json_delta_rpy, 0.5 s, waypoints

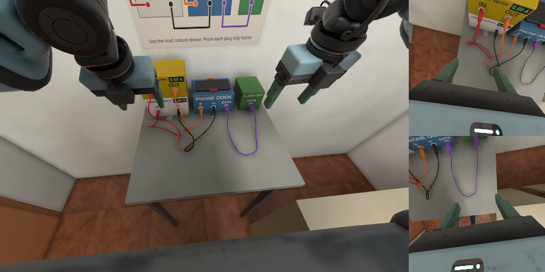R 475 -226 205, 18 1 -98, 10 -100 0, 80. L 506 120 195, 38 2 -93, 1 -100 -1, 79. Base. Head -5 52. Camera 213 -7 424, 61 -5 -79, -9 -100 0

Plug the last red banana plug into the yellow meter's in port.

{"done": true}
